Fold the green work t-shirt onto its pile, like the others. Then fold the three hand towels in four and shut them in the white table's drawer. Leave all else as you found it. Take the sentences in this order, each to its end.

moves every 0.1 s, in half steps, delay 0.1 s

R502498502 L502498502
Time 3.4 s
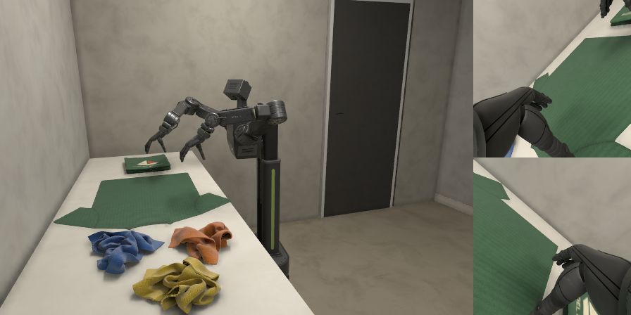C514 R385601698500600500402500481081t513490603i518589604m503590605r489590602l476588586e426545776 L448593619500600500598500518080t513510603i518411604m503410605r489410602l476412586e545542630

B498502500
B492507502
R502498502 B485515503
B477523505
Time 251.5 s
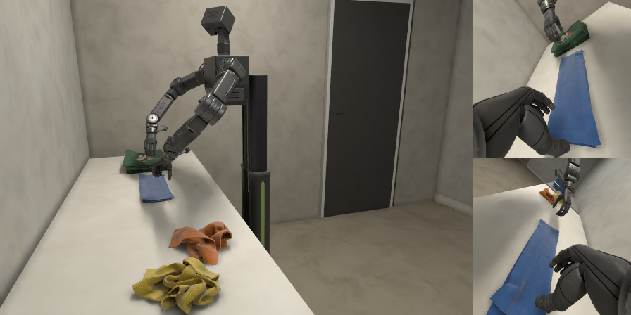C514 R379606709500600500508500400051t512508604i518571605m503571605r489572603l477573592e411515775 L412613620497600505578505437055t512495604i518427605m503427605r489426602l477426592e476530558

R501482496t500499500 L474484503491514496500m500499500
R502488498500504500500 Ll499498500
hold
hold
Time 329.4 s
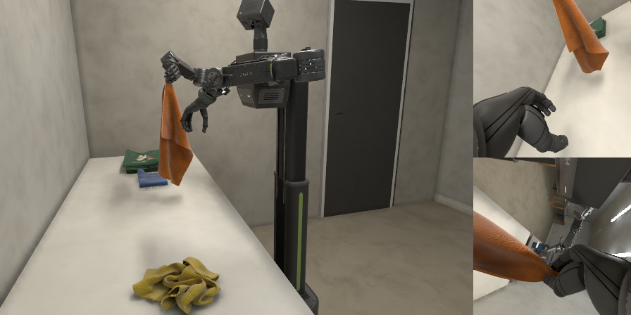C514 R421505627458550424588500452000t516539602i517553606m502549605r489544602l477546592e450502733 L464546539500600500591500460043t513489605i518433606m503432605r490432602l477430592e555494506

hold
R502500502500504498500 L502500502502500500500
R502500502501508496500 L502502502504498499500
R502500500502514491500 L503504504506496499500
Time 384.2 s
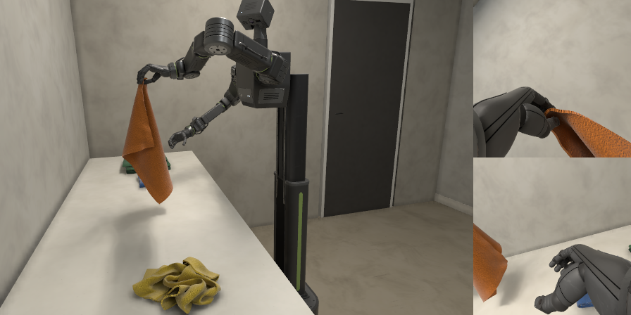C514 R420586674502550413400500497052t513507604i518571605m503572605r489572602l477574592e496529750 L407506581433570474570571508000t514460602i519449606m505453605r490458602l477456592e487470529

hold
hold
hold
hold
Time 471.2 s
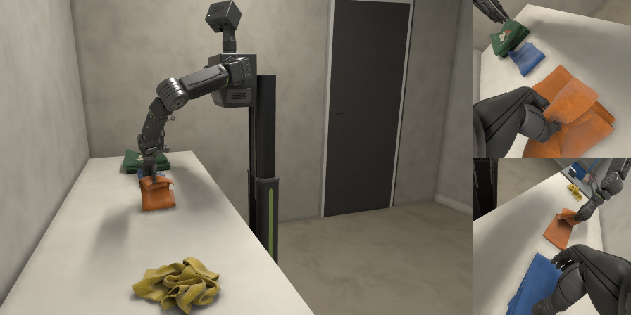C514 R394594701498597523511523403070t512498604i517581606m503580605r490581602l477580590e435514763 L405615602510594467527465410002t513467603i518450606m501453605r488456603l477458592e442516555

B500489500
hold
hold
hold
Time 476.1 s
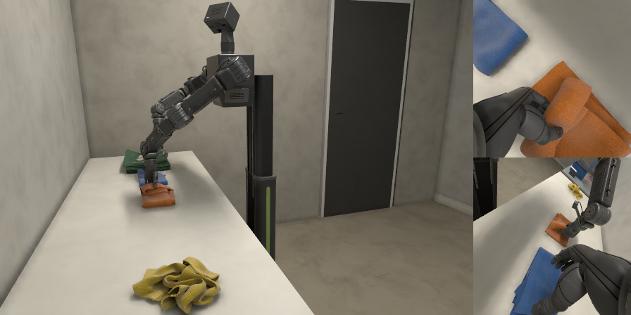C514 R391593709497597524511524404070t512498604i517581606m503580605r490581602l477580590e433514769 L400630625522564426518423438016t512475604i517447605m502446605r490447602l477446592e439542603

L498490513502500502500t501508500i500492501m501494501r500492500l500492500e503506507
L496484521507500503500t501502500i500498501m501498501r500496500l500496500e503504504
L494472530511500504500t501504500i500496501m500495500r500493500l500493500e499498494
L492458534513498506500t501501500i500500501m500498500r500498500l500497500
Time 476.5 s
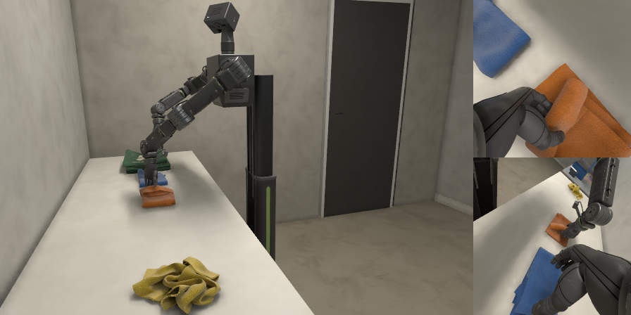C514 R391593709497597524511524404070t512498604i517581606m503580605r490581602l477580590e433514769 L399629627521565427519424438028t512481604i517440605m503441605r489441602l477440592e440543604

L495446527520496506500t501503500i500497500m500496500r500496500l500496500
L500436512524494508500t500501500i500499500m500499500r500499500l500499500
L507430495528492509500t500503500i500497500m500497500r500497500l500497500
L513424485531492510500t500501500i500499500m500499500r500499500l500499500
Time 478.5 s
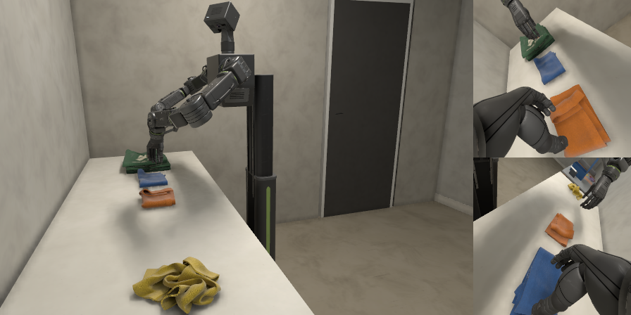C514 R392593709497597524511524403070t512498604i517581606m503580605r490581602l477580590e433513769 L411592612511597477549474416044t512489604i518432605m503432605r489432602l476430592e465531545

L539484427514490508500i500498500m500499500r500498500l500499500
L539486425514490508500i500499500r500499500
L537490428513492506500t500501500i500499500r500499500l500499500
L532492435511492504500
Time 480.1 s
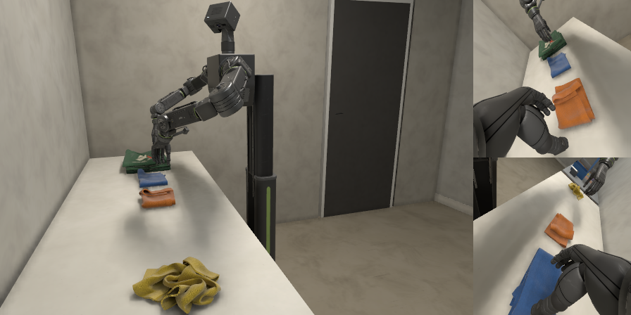C514 R391593706497597524512524404071t513497604i517581606m503581605r490581602l477580590e432515768 L422588587505600493560492421047t512491604i518431605m503431605r489430602l477428592e492520531

R500502414509494502500t500499500m500501500r500501500 L510498486502490502500
R500502406509492502500r500501500 L511498484502490502500
R501504402509492502500t500499500i500501500m500502500r500502500 L513496483503490504500
R501506402511492504500l500501500 L515496483503490504500
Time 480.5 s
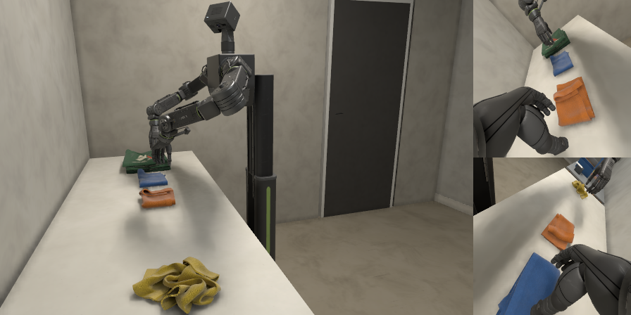C514 R391594692495596529515530406073t513496604i517582606m503582605r490582602l476583589e425522760 L424588585504600495565493424047t512491604i518431605m503431605r489430602l477428592e494519530

R506508403511494504500t500499500i500501500 L517496482503488504500
R506508405511494504500 L517496481502488502500
R508508407509492502500t500499500i500501500m500501500r500501500l500502499 L517494481502488502500
R508510407509492502500e457526413 L519494480502490502500
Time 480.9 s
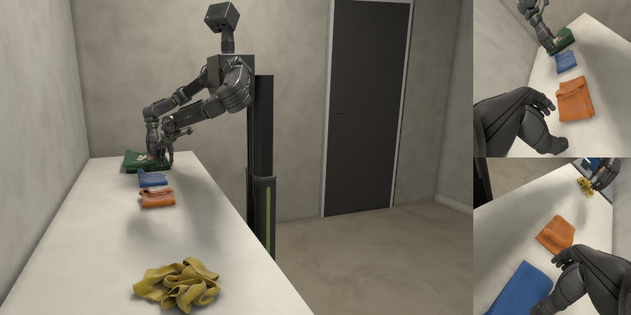C514 R391595676493593535518536408076t513495604i517583606m503584606r489584602l476582589e417530748 L426588582503600497570496428047t512491604i518431605m503431605r489430602l477428592e499516529

R511512408509492502500t500499500i500501500m500501500r500501500e452510409 L519494480502490502500
R513512410511492504500t500499500e449494406 L521494480503488504500
R514512412511492504500t500499500i500501500m500501500r500501500l500501499e455490403 L519494480503488504500
R516514411511492504500e458486400 L521494480503488504500
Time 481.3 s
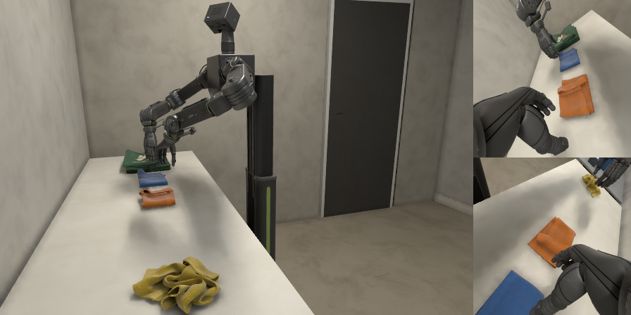C514 R392597661490591540522541412078t513494604i517585606m503584606r489585602l476584588e410533733 L428587579502600498574498433047t512491604i518431605m503431605r489430602l477428592e503513529

R518516413509492502500e469492400 L522494479502488502500
R522518412e481502402 L522492477503484504500
R523522410 L524492475503480506500
R527528409 L526490475503478507500
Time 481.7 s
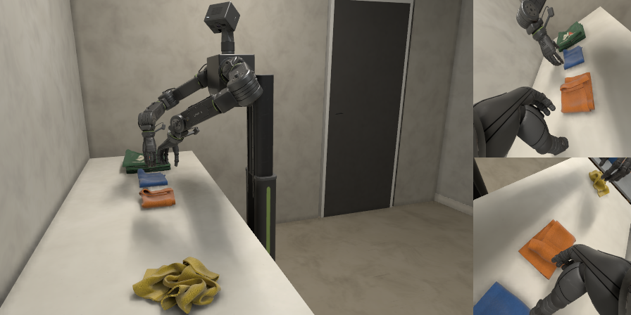C514 R394600646487588545525547415080t513493604i517586605m503585606r489586602l477582589e404532716 L432586575500600500579500439047t512491604i518431605m503431605r489430602l477428592e508510528

R530534411 L530490476503476507500
R531540417 L530488476503474507500
R528546425 L530490474505474507500
R525554438 L530492476503474506500
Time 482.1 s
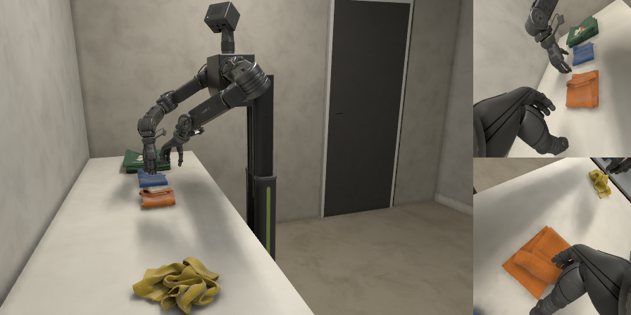C514 R398606631487588545526547416080t513493604i517586605m503585606r489586602l477582589e405536701 L436584570496600502587505450047t512491604i518431605m503431605r489430602l477428592e514504528

R517562452 L530496478503474504500
R512572467 L529496482502474502500
R508582478 L528498484500474502500
R506580491 L522498488500476500500
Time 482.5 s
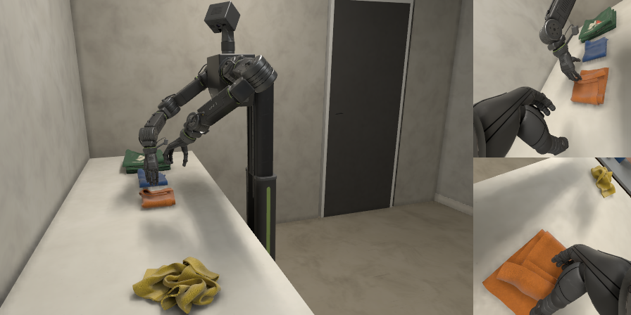C514 R401616621487588545526547416080t513493604i517586605m503585606r489586602l477582589e410541689 L440583565493600503593508464047t512491604i518431605m503431605r489430602l477428592e519499529

R504570499 L514498489500482500500
R502554508 L509500492500488500500
R500538510 L503500495500492500500
R498522509
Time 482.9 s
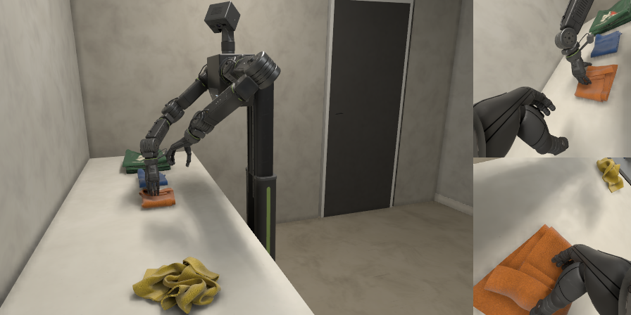C514 R402628620487588545526547416080t513493604i517586605m503585606r489586602l477582589e416545684 L443583563492600502596508475047t512491604i518431605m503431605r489430602l477428592e522496529

L502498502
hold
R503500504
hold
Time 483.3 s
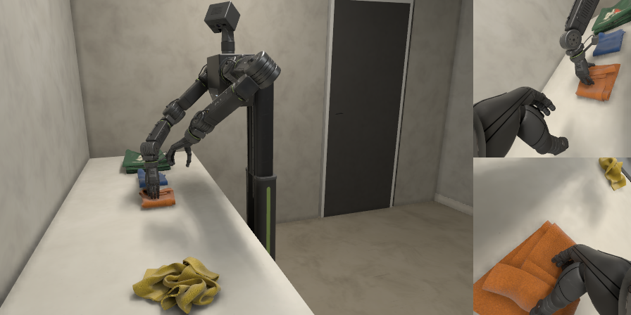C514 R401631621487588545526547415080t513493604i517586605m503585606r489586602l477582589e417546683 L443583562492600502597508477047t512491604i518431605m503431605r489430602l477428592e522496529

hold
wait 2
R501498504 L501498506
hold
hold
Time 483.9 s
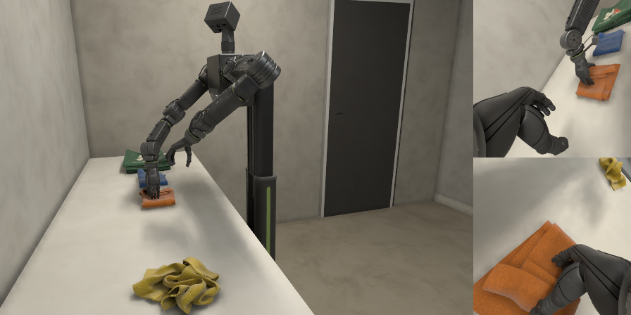C514 R402631621487588545526547415080t513493604i517586605m503585606r489586602l477582589e417547683 L443583563492600502597508477047t512491604i518431605m503431605r489430602l477428592e522496529

R501500504
L501500504
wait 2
R499498506
R498498511m501501500
R495498517502502502500
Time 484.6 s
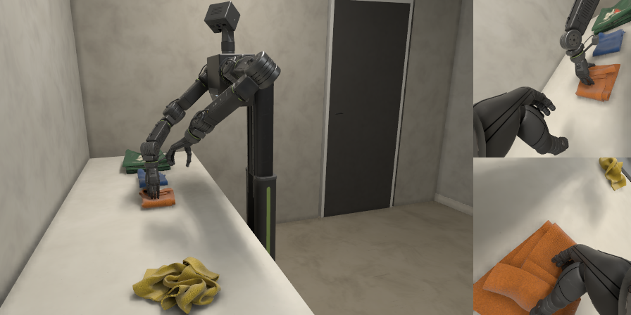C514 R402631621487588545526547415080t513493604i517586605m503585605r489586602l477582589e417547684 L443583563492600502597508477047t512491604i518431605m503431605r489430602l477428592e522496529

R494500523
R493500528
R494500530500500500500
R494498532m500499499
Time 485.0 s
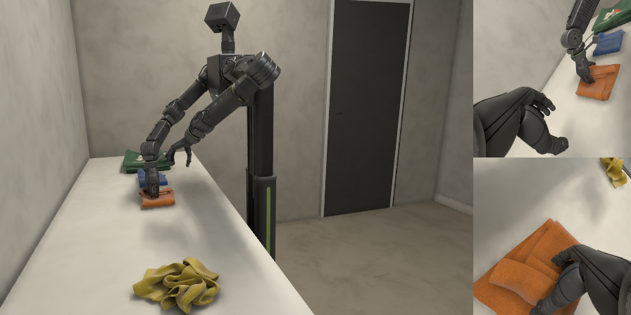C514 R400631624486588546525548416080t513493604i517586605m504587605r489586602l477582589e416547686 L443583563492600502597508477047t512491604i518431605m503431605r489430602l477428592e522496529

R492498534
R492494534m499499500
R492490534
R492484534
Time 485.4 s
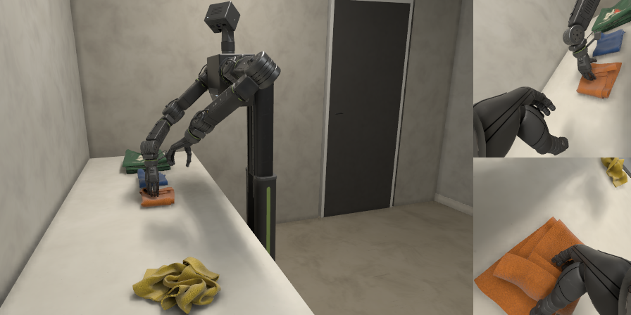C514 R399631629486588545525547416080t513493604i517586605m504586605r489586602l477582589e415547691 L443583563492600502597508477047t512491604i518431605m503431605r489430602l477428592e522496529

R492482532
R492480532
R492480532
R492482532
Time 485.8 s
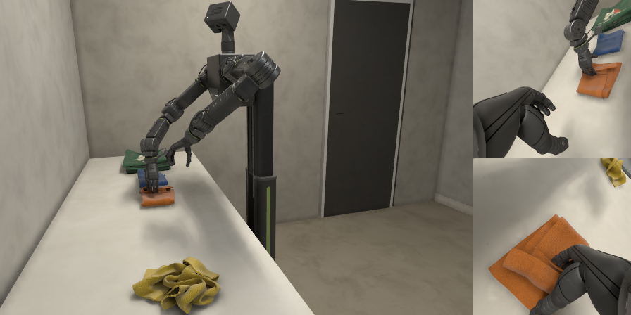C514 R398629634486588545525547415080t513493604i517586605m503586605r489586602l477582589e413545697 L443583563492600502597508477047t512491604i518431605m503431605r489430602l477428592e522496529

R492484532
R492488532
R490492534
R491496536
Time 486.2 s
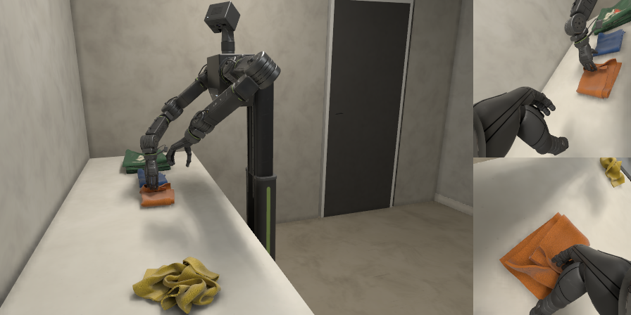C514 R396626639486588545525547416080t513493604i517586605m503586605r489586602l477582589e411544703 L443583563492600502597508477047t512491604i518431605m503431605r489430602l477428592e522496529

R491498536
R490498534
R492496532
R493490528
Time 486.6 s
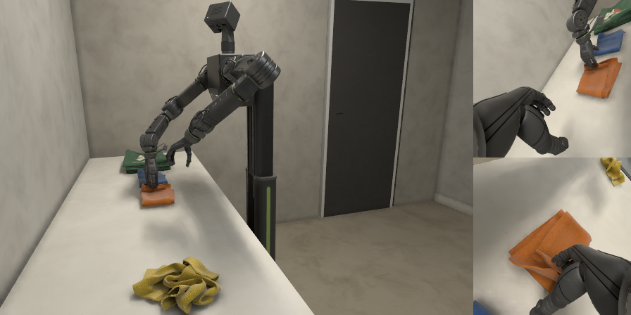C514 R394625645486588545525547416080t513493604i517586605m503586605r489586602l477582589e411543708 L443583563492600502597508477047t512491604i518431605m503431605r489430602l477428592e522496529

R496482521
R496472519
R499466515
R498462513
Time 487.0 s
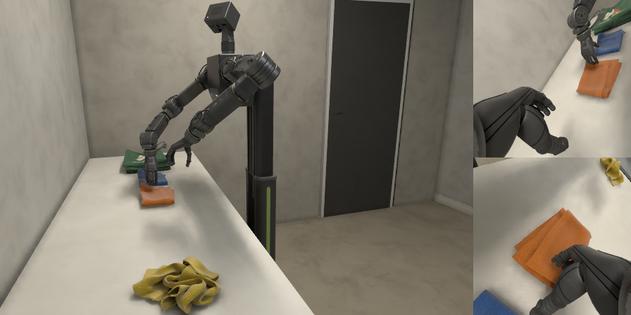C514 R393623648486588545525547415080t513493604i517586605m503586605r489586602l477582589e410542712 L443583563492600502597508477047t512491604i518431605m503431605r489430602l477428592e522496529

R500462510
R499462506
R499464506
R501464504
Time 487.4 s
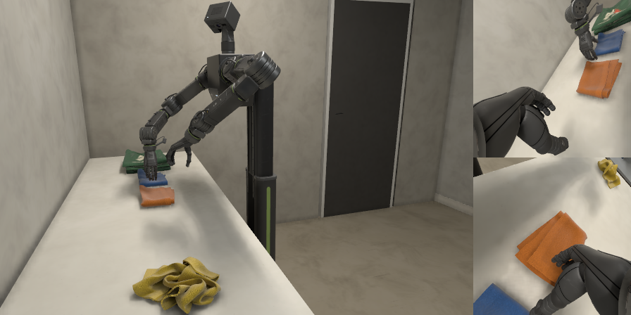C514 R393617650486588545525547416080t513493604i517586605m503586605r489586602l477582589e409539715 L443583563492600502597508477047t512491604i518431605m503431605r489430602l477428592e522496529

R501464504e487480509
R501464504
R501464504
R503466504
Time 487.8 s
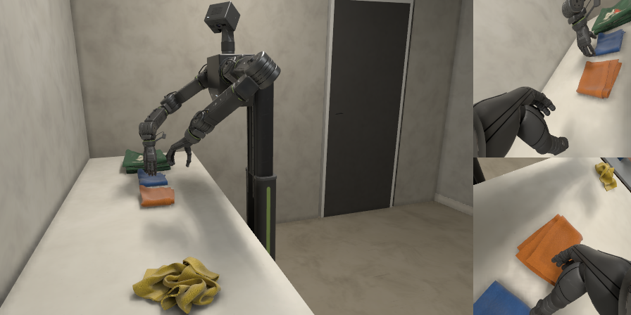C514 R393611650486588545525547416080t513493604i517586605m503586605r489586602l477582589e407536717 L443583563492600502597508477047t512491604i518431605m503431605r489430602l477428592e522496529

R501466504
R501470504
R500472502
R500478502
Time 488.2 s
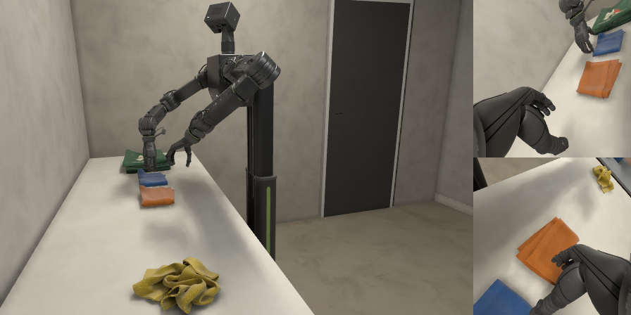C514 R393605650486588545525547415080t513493604i517586605m503586605r489586602l477582589e406534719 L443583563492600502597508477047t512491604i518431605m503431605r489430602l477428592e522496529

R500484502
R502490502
hold
hold
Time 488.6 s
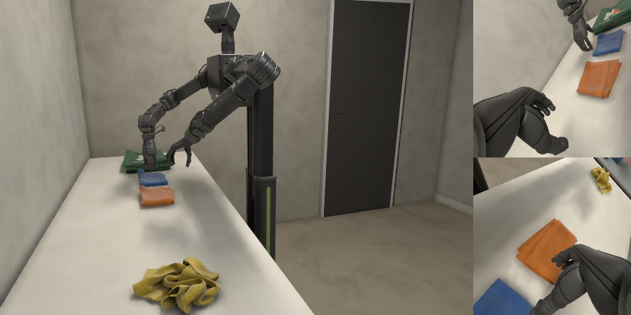C514 R393603650486588545525547416080t513493604i517586605m503586605r489586602l477582589e405533719 L443583563492600502597508477047t512491604i518431605m503431605r489430602l477428592e522496529

hold
hold
B500504500
B499511500
B499520500
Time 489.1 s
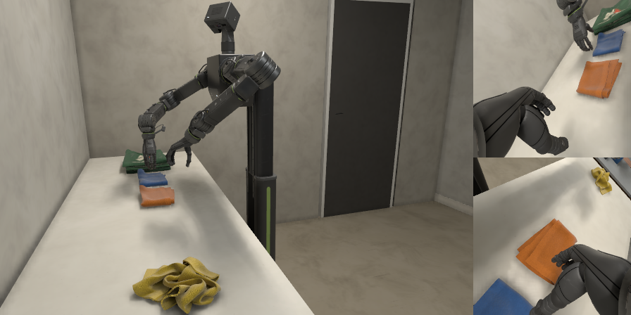C514 R393602650486588545525547416080t513493604i517586605m503586605r489586602l477582589e405533719 L443583563492600502597508477047t512491604i518431605m503431605r489430602l477428592e522496529

B499527500
B498535500
R503498495 B498541501
B498547501
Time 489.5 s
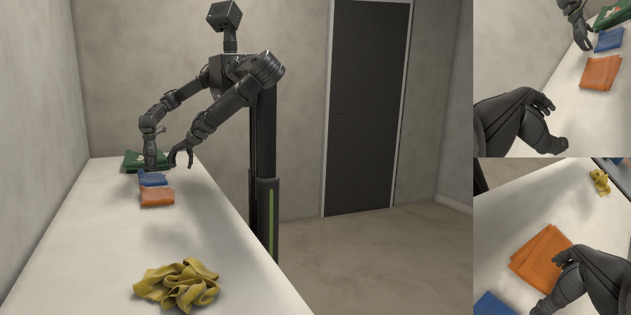C514 R396602640487588545525547415080t513493604i517586605m503586605r489586602l477582589e409533709 L446583553492600502597508477047t512491604i518431605m503431605r489430602l477428592e526496519

B497552500
B497556500
B497559500
B497561501
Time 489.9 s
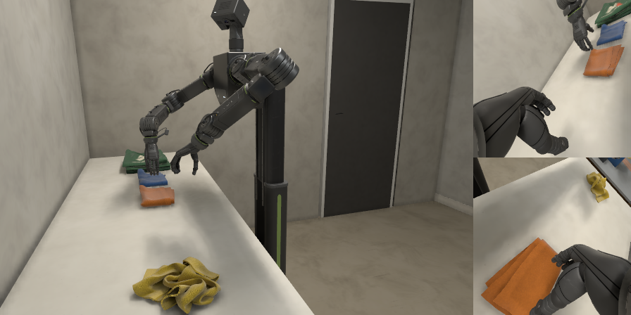C514 R404602619487588545525547416080t513493604i517586605m503586605r489586602l477582589e416533688 L454583532492600502597508477047t512491604i518431605m503431605r489430602l477428592e533496498

B496563501
B497563500
B497561500
B497559500
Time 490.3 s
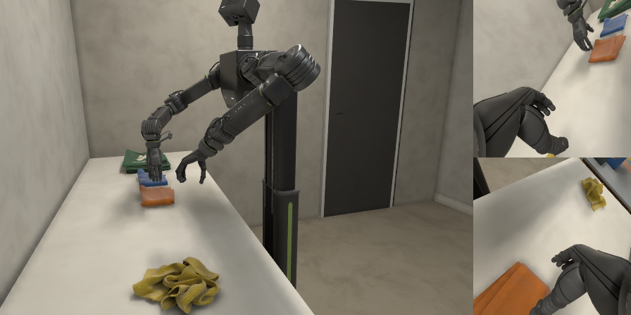C514 R413602594486588546525548416080t513493604i517586605m503586605r489586602l477582589e425533663 L463583506492600502597508477047t512491604i518431605m503431605r489430602l477428592e542496473

B497556501
B497552500
B497546500
B498540500
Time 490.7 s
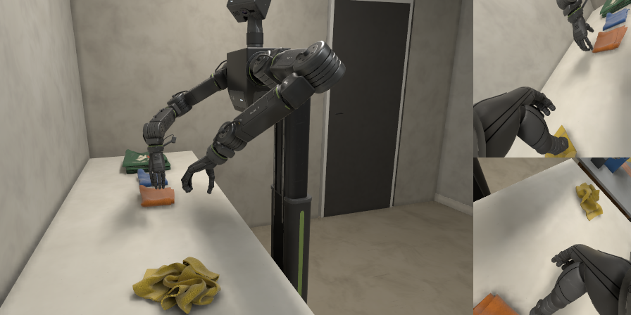C514 R421602571486588546525548416080t513493604i517586605m503586605r489586602l477582589e433533640 L471584483492600502597508477047t512491604i518431605m503431605r489430602l477428592e550496450

B498534501
B499527500
B499519500
B500510500
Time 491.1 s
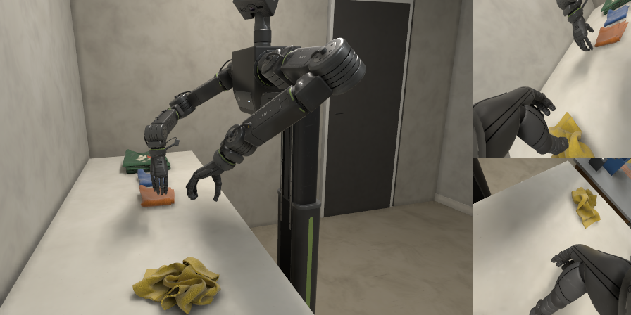C514 R426602556486588546525548416080t513493604i517586605m503586605r489586602l477582589e438533626 L477584469492600502597508477047t512491604i518431605m503431605r489430602l477428592e556496436

hold
hold
hold
hold
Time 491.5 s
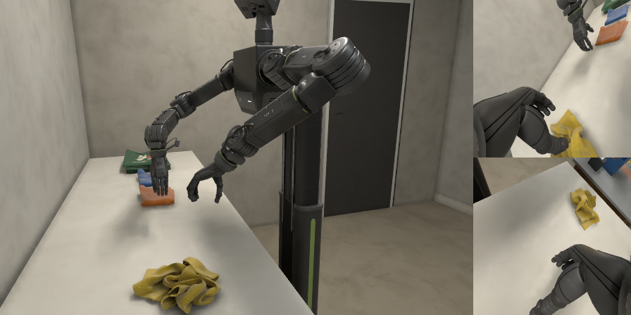C514 R427602554486588545525547416080t513493604i517586605m503586605r489586602l477582589e439533624 L477583467492600502597508477047t512491604i518431605m503431605r489430602l477428592e556496434

hold
hold
hold
hold
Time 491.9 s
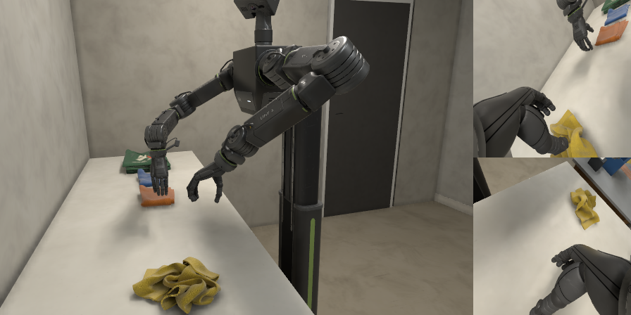C514 R427602554486588546525548416080t513493604i517586605m503586605r489586602l477582589e439533623 L477584467492600502597508477047t512491604i518431605m503431605r489430602l477428592e556496434

hold
L494502503500496500500i500499500m500499500r500499500
L486506503500490500500t500501500m500498500l500499500
L474514501500484498500
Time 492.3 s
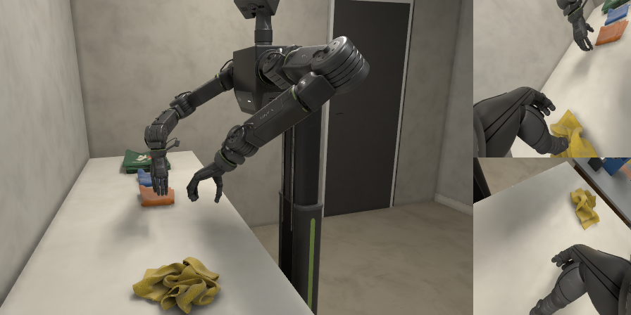C514 R427602554486588545525547416080t513493604i517586605m503586605r489586602l477582589e439533623 L477584467492600502597508477047t512491604i518430605m503431605r489430602l477428592e556496434

L462520503500478498500t500502500i500498500m500498500r500498500l500498500
L452526503500470498500
L443532503500466498500t500502500i500498500m500498500r500498500l500499500
L439538502500462498500l500499500
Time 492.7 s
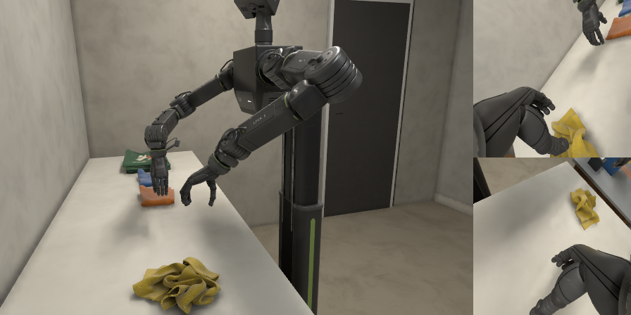C514 R427602554486588546525548416080t513493604i517586605m503586605r489586602l477582589e439533623 L473586467493600502599507486050t512492604i518429605m503429605r489429602l477426592e552502433

L437542502500460498500t500502500i500498500m501498500r500498500
L439544502499458496500l500499500
L441546501497458496500t500502500i500498500m500498500r500498500l500498499
L445550500497458496500t500502500
